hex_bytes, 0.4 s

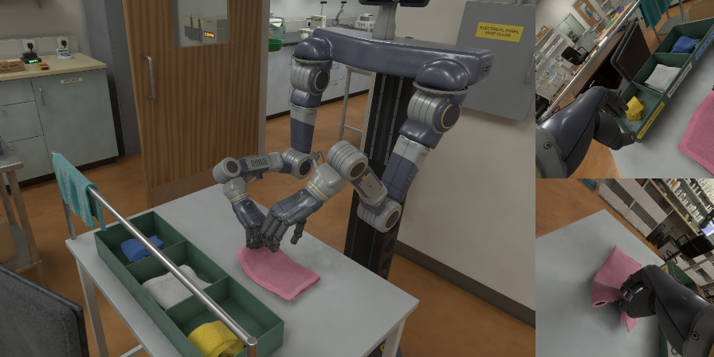R -5 735 986, 6 100 -6, 67 -9 -74, 5, tips 16 39 125, 22 60 125, 4 57 125, -13 53 121, -27 55 109. L 54 550 748, -9 100 -3, 95 9 31, 43, tips 15 -18 124, 21 -76 125, 4 -76 125, -12 -76 122, -27 -78 109. Base. Camera 794, 2 46 89, 100 -4 0

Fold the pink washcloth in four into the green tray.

7F68647627ED7F7895FFF8008008008008008008008008008008008008008008008008008008008008008D5800800800800800800800800800800800800800800800800800800
